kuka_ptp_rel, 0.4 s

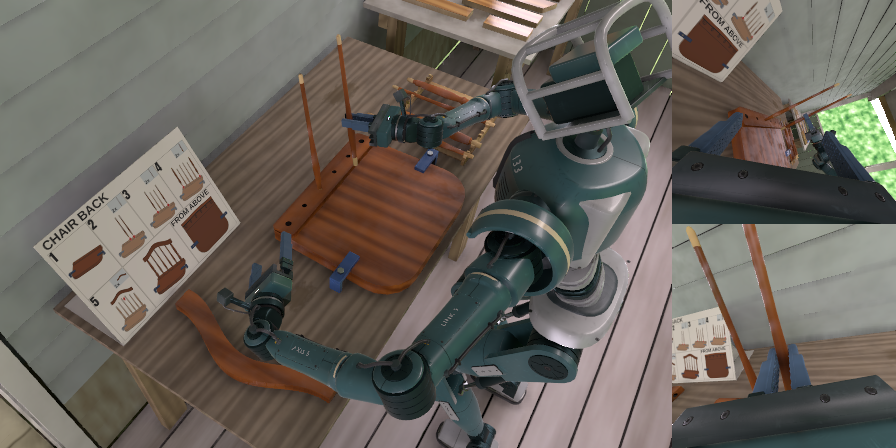R joints 52 32 -70 116 -16 -66 76, 566 -57 964, 97 19 -14, 19 -98 -3, 14. L joints 68 83 -92 85 11 56 -61, 491 371 946, 55 -83 -8, -44 -37 82, 110. Torso joints 331. Base. Camera -8 919 1951, 33 -53 -78, -84 -54 1

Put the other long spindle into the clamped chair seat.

R: PTP_REL {A1 0.03, A2 -5.75, A3 -0.36, A4 -11.93, A5 -4.19, A6 6.78, A7 2.35}
R: GRIP(0.4)
L: PTP_REL {A1 -0.04, A2 0.00, A3 -0.02, A4 -0.03, A5 0.06, A6 0.05, A7 -0.08}
